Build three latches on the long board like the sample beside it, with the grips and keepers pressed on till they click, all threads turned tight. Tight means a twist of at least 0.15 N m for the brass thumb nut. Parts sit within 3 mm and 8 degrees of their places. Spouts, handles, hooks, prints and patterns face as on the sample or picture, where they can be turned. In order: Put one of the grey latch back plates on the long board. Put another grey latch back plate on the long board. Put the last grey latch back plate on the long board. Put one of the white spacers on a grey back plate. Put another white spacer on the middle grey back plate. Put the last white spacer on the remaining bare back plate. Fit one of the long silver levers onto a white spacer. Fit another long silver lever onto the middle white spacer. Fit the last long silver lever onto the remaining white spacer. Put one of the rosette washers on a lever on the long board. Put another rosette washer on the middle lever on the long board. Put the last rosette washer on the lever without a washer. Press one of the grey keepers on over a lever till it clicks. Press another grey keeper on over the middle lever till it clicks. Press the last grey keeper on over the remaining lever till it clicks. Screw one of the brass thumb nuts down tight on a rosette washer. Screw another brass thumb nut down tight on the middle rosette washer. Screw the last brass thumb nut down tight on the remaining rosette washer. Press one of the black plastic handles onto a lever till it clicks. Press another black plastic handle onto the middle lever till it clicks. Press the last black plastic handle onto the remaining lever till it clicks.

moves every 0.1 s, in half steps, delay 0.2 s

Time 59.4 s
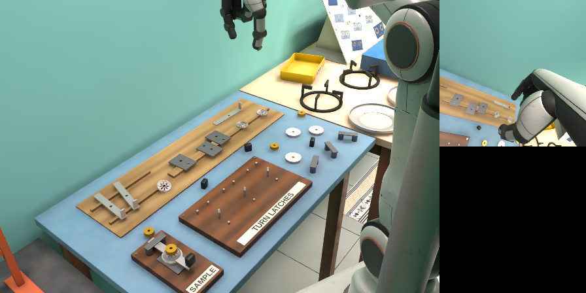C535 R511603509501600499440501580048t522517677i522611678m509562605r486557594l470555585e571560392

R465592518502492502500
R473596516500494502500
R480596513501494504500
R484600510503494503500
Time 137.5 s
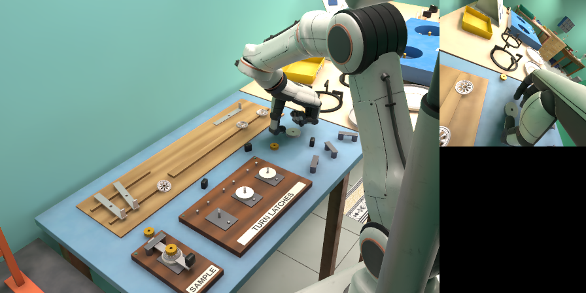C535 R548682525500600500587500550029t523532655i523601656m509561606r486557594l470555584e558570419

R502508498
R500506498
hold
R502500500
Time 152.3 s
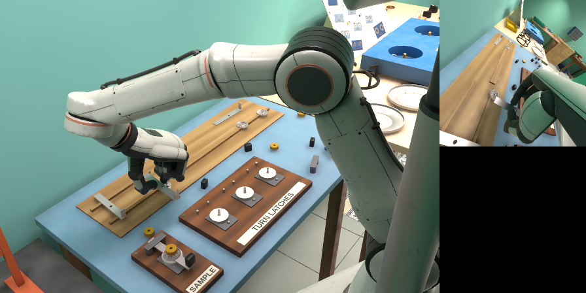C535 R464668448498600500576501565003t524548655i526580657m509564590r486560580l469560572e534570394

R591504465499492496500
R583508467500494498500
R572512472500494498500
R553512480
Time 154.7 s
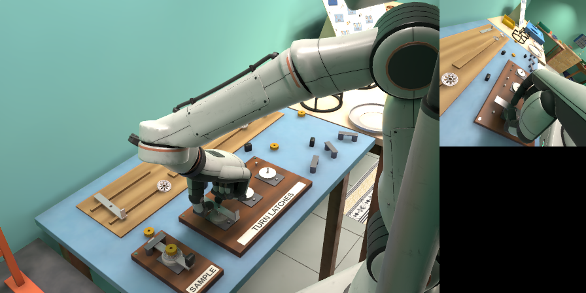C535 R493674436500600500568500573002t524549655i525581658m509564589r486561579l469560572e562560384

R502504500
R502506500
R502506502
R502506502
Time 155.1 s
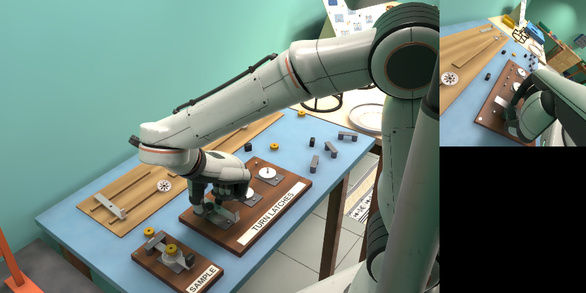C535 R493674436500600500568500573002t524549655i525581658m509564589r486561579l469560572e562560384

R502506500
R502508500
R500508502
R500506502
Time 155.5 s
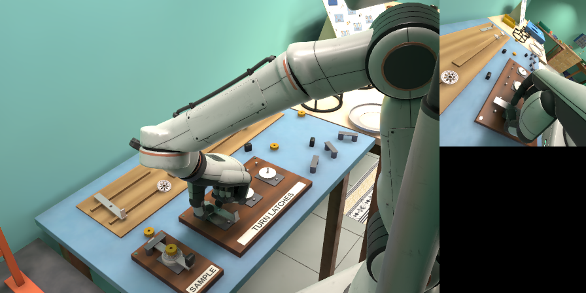C535 R493676436500600500568500573002t525549655i525581658m509564589r486561579l469560572e561560384

R502504502
R502498500
hold
hold
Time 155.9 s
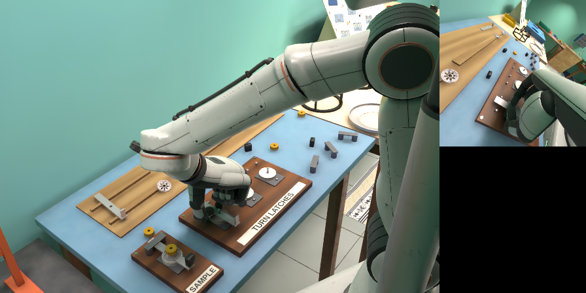C535 R493678436500600500568500573002t524549655i526581658m509564589r486561579l469560572e560560384

hold
hold
hold
R502498502500494500500
R502496502500488500500t501508496i501492496
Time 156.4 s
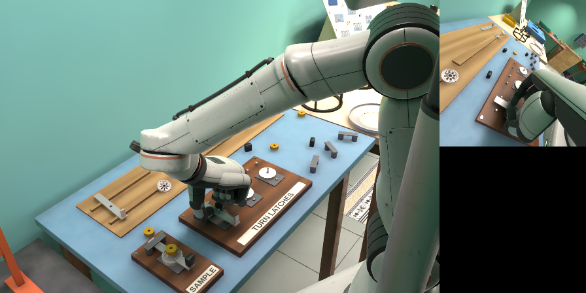C535 R493677436500600500568500573002t525549655i525581658m509564589r486561579l469560572e560560384

R502496502500490500500t500503499i500497499
Rt500499500i500501500
Rt500499500i500502500
Rt500498500i500503500
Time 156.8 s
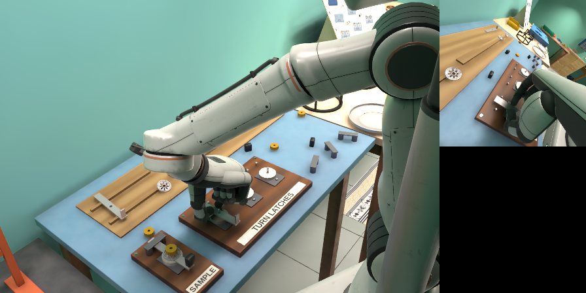C535 R493677436500600500564500577002t525549655i526581658m509564589r486561579l469560572e562560384

Rt500496500i499506500m500499503r500499502l500499502
Rt500494499i499508499m500498509r500498506l501497504
Rt499496499i499506499m500497511r500498505l501497508
Rm500499510r500498509l500499505
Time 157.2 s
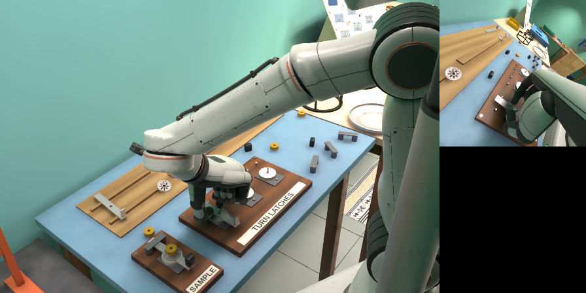C535 R493677436500600500564500577008t525546655i525586658m509563591r486560581l469559573e562560384

Rm500500507l500500502
R500498500t500501500m500500503r500499506l501500502
R500488500500506500500m500501503
R492478502500512500500t501500500r500500502l500500502
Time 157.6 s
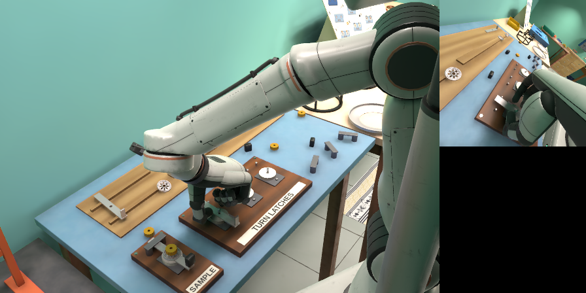C535 R493677436500600500564500577012t524542654i524591657m509561603r486557591l469557579e562560384

R461476507500510500500l500500502
R427478514r500500501l500500502
R407484517500502500500l501500502
R398490519l501499501
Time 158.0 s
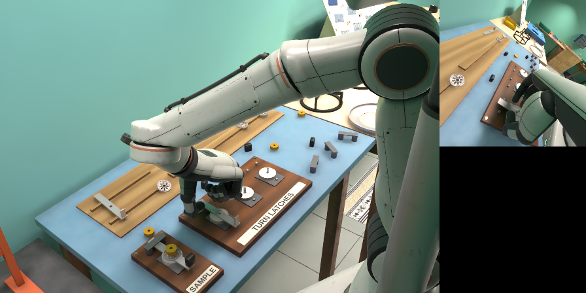C535 R487673437500600500569500573012t525543654i524591657m509562605r486557593l469556582e559560385

R396496519498502502500l501499501
R398498519498502502500
R398500519
R398502519500500502500
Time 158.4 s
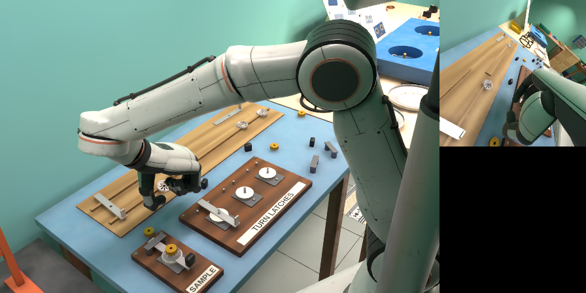C535 R465671441501600500570500571012t525543654i524591657m509562605r486557594l470556584e540566389

R396506519
R400514518501502504500
R417522514
R437526512
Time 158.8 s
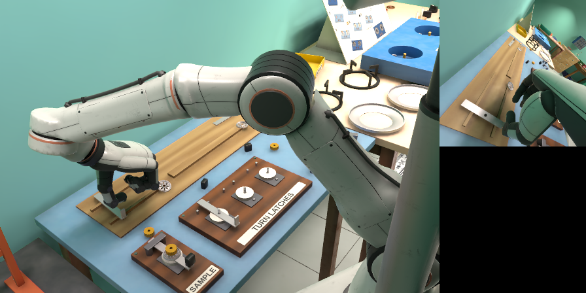C535 R442672445501600500571499571012t525543654i524591657m509562605r486557594l470555584e521578394

R462524506
R484520503
R496510501
hold
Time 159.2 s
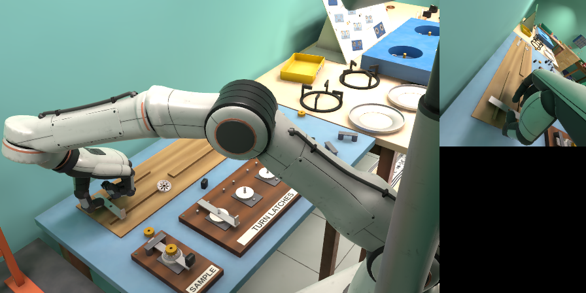C535 R430678447501600500571499570012t525543654i524591657m509562605r486557594l470555584e509591397

hold
hold
hold
hold
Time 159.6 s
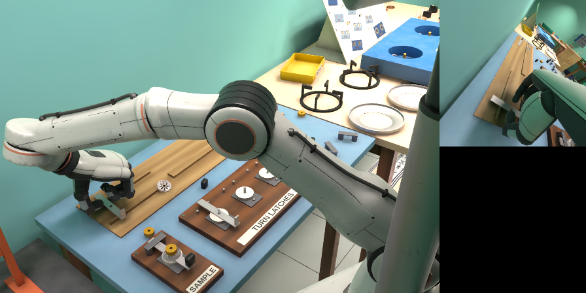C535 R430679448500600500571500570012t525543654i524591657m509562605r486557594l470555584e508591397

hold
R502498498
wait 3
R504498499
R504502499
R504504501498502500500
R504506501
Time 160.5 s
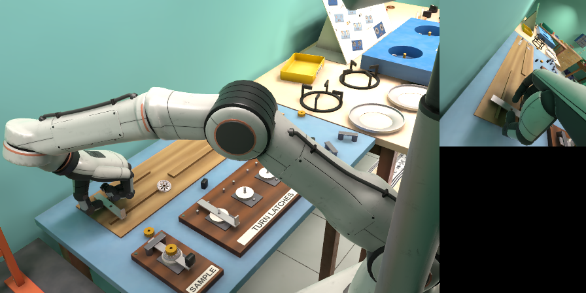C535 R430679447500600500571500571012t525543654i524591657m509562605r486557594l470555584e508591397

R502504500500500500500
R502504498
R502502500
R504502499
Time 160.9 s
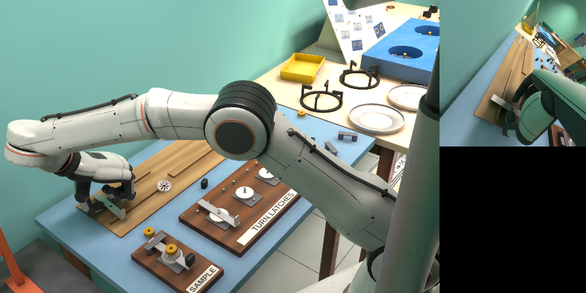C535 R430681447500600499571501570012t525543654i524591657m509562605r486557594l470555584e508592397

hold
R502498500
hold
Rt500505500i501495500
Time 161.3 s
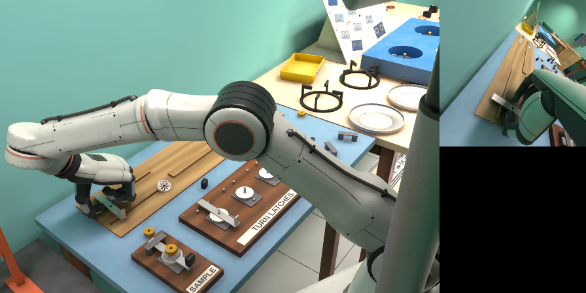C535 R430682447500600500571500570012t525543654i524591657m509562605r486557594l470555584e508592397

hold
Ri501494499
Rt499502500i500494499
Ri500495500
Rt500502500i501496500
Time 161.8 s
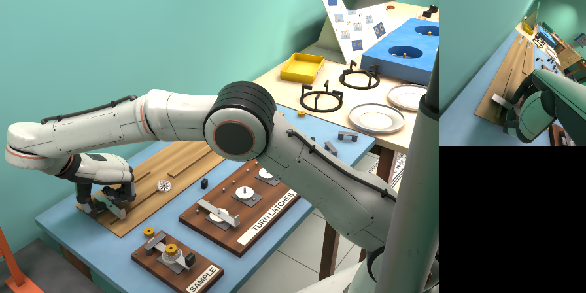C535 R430682447500600500571500570005t525547654i525586657m509562605r486557594l470555584e508592397

Rt500503500i500495500
Rt500499500i500499500
Rt501503498i501497498m500500499r500500499l500500499
Rt501507497i501493496m500499495r500500496l500500497
Rt501510496i501491495l501501496
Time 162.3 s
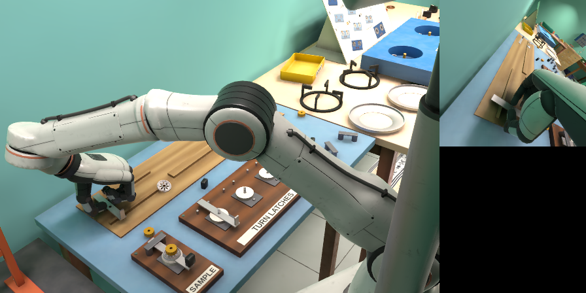C535 R430682447500600500571500570002t524548655i526581657m509562605r486557594l470555584e508592397

Rm500500495r500500496l501501496
Rt501511495i502490495m500500495r500500496l501501496
Rr500500496
Rm500500496r500501496l500501497
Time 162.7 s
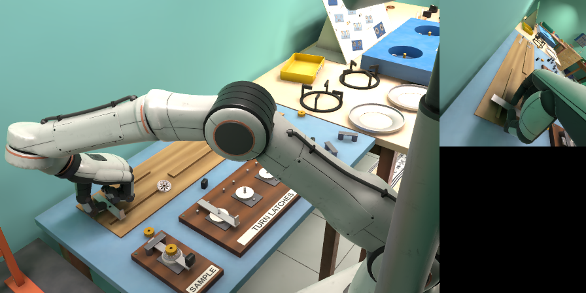C535 R430682447500600500571500570001t524549655i526581657m509562599r486557589l470556579e508592397

Rm500500496r500501496l500501497
Rm500500496r499501496l500501497
R502494500m500501496r499501496l500501497
R502488500
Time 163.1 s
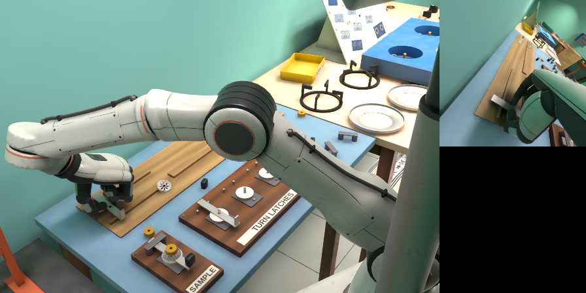C535 R430682447500600500571500570001t524549655i526581657m509561593r486558584l470558575e508592397

R510472500m500502498r500502498l500501498
R525452501
R549442501
R577448503500498500500r499502499
